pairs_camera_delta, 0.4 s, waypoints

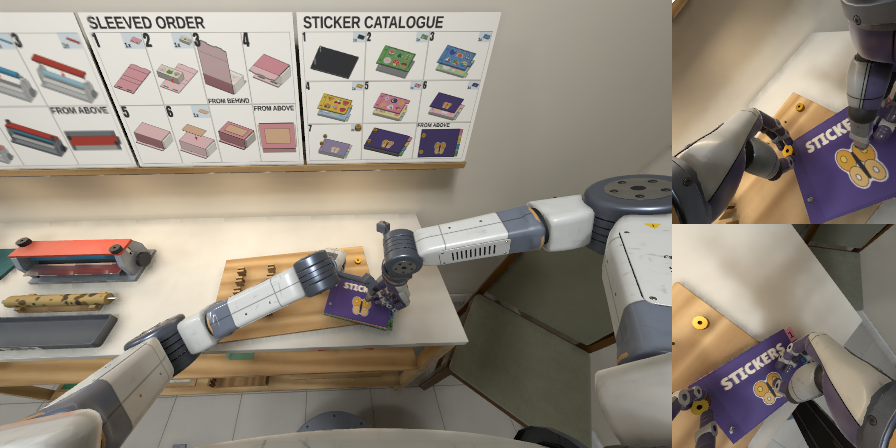R 102 201 605, -56 65 52, 81 29 51, 13, tips 15 33 124, 23 61 126, 6 61 126, -10 40 66, -21 39 59. L 2 151 637, 0 67 74, -23 72 -65, 13, tips 15 -31 124, 24 -60 125, 6 -59 125, -10 -42 57, -22 -42 51. Base. Head -3 45. Camera 622, 0 -70 -71

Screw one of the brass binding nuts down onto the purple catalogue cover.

R: position x=+1 y=+6 z=+5 rotation rx=-0.4 ry=-0.3 rz=+0.3 grip=+10 thumb thumb_x=+0 thumb_y=+0 thumb_z=+0 index index_x=+1 index_y=+7 index_z=+2 middle middle_x=+1 middle_y=+13 middle_z=+4 ring ring_x=+0 ring_y=+0 ring_z=+0 little little_x=+0 little_y=+0 little_z=+0 | L: position x=+0 y=+1 z=+4 rotation rx=-0.1 ry=+0.0 rz=+0.1 grip=-13 thumb thumb_x=+1 thumb_y=-13 thumb_z=-3 index index_x=-1 index_y=+6 index_z=-2 middle middle_x=-1 middle_y=+5 middle_z=-2 ring ring_x=+0 ring_y=-1 ring_z=+0 little little_x=+1 little_y=+0 little_z=+1 | base forward=+0 left=+0 turn_left=+0.0
